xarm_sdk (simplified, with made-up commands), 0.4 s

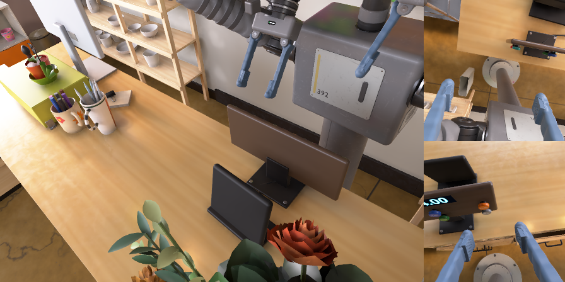R 321 -110 1256, 57 4 -82, 7 -100 0, 66. L 309 185 1386, 0 -1 -100, 8 -100 1, 124. Camera 758 271 1689, -41 -56 -72, -71 69 -13
right.set_servo_cartesian([320.6, -110.2, 1256.1, -179.7, -35.1, 3.9])
right.set_gripper_position(452)
left.set_servo_cartesian([309.3, 184.5, 1386.0, 179.6, 0.0, 4.3])
left.set_gripper_position(850)

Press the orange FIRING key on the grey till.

right.set_servo_cartesian([314.3, -114.1, 1268.4, -179.9, -34.9, 3.6])
right.set_gripper_position(850)
left.set_servo_cartesian([309.6, 184.6, 1385.9, 179.7, 0.0, 4.2])
